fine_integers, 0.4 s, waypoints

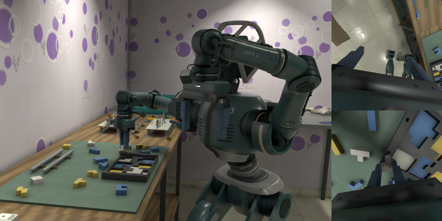R 246 -402 75, -1 0 -100, 14 99 0, 27. L 501 293 306, 0 0 -100, 0 -100 0, 110. Base. Camera 1152 890 499, -65 -74 -17, -75 66 3
24639,-40228,7497,-2186,-31267,-54,2688,50137,29258,30633,-31414,1,-7,11000,0,0,0

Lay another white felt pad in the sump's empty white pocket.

27374,-34912,7312,7978,-30356,-80,2447,50135,29261,30629,-31419,0,-3,11000,9,-4,0
